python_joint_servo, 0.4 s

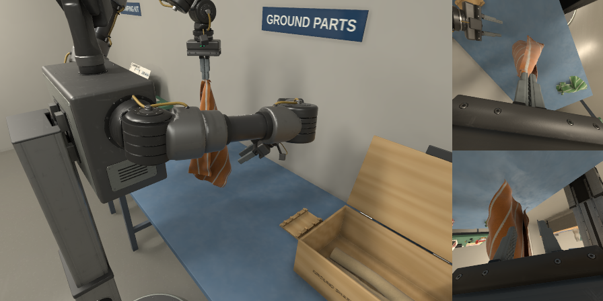R joints 84 18 -99 69 -69 48 11, 498 -67 245, -53 55 -64, -72 -70 0, 40. L joints 150 7 -122 105 -51 52 -126, 436 69 547, 0 0 -100, -69 72 0, 2. Torso joints 914. Base. Camera -119 -760 803, 53 69 -49, 79 -62 -1
right.servo_j([1.468, 0.318, -1.736, 1.206, -1.207, 0.840, 0.185])
right.gripper.move(0.040)
left.servo_j([2.621, 0.119, -2.123, 1.836, -0.885, 0.901, -2.201])
left.gripper.move(0.002)
torso.move(0.914)
base.move(0.000, 0.000, 0.000)

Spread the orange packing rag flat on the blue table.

left.servo_j([2.622, 0.119, -2.123, 1.836, -0.885, 0.901, -2.203])
left.gripper.move(0.000)
